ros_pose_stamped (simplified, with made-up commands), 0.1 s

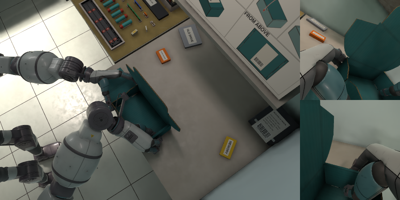R 772 -230 29, 46 0 -89, 28 -95 14, 8, tips 23 44 153, 30 72 155, 6 72 155. L 716 -35 41, 26 -90 -36, -96 -28 -1, 119, tips 22 13 151, 30 -137 148, 6 -137 151. Base. Camera 753 -397 934, 6 33 -94, 94 -34 -6
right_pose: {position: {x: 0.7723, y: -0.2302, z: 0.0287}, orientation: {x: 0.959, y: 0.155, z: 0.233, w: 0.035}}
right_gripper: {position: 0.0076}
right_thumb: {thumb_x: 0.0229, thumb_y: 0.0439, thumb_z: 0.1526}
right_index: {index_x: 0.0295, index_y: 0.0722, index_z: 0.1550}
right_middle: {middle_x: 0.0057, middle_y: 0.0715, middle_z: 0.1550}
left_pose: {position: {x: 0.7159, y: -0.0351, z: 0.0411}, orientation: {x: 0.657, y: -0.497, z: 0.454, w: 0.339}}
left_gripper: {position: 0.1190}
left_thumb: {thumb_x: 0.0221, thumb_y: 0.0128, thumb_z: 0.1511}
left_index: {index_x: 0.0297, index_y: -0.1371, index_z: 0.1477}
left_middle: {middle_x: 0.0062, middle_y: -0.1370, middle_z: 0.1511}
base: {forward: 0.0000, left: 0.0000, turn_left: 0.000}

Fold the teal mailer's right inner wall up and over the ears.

right_pose: {position: {x: 0.7717, y: -0.2292, z: 0.0257}, orientation: {x: 0.960, y: 0.156, z: 0.231, w: 0.034}}
right_gripper: {position: 0.0050}
right_thumb: {thumb_x: 0.0227, thumb_y: 0.0445, thumb_z: 0.1524}
right_index: {index_x: 0.0294, index_y: 0.0689, index_z: 0.1539}
right_middle: {middle_x: 0.0057, middle_y: 0.0697, middle_z: 0.1542}
left_pose: {position: {x: 0.7175, y: -0.0362, z: 0.0393}, orientation: {x: 0.660, y: -0.493, z: 0.457, w: 0.335}}
left_gripper: {position: 0.1144}
left_thumb: {thumb_x: 0.0201, thumb_y: 0.0067, thumb_z: 0.1512}
left_index: {index_x: 0.0296, index_y: -0.1304, index_z: 0.1498}
left_middle: {middle_x: 0.0062, middle_y: -0.1235, middle_z: 0.1531}
base: {forward: 0.0000, left: -0.0001, turn_left: 0.000}
